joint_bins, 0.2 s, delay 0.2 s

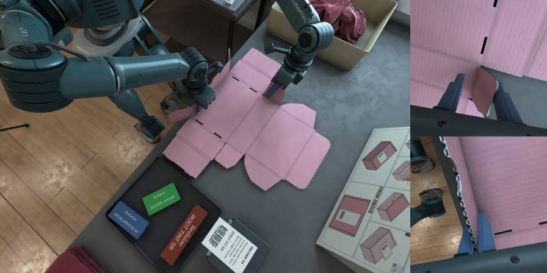R joints 110 19 -124 103 -75 60 -16, 425 -65 35, 0 0 -100, 100 0 0, 3. L joints 91 15 -102 45 112 -85 29, 592 125 56, -15 -17 -97, -4 98 -17, 44. Torso joints 321. Base. Camera 665 -313 652, -24 27 -93, 80 60 -3

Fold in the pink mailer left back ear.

126 127 127 127 127 127 128 10 127 119 125 117 125 122 126 91 128 128 128 128
